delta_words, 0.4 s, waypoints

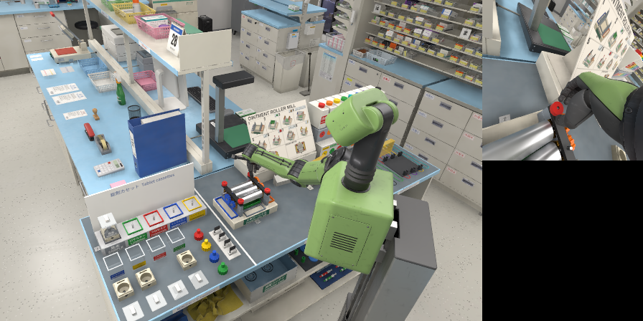R 113 1073 1381, 6 100 -2, 23 0 97, 29, tips 12 28 123, 23 72 125, 6 73 125, -10 40 66. Base. Camera 1209, 3 58 81, 100 -5 0

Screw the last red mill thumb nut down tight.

R left 10 up 2 near 2 tipnear 1 ccw 14 tipright 7 open 7t505493501i500500500m500500500r500500499 B501500503
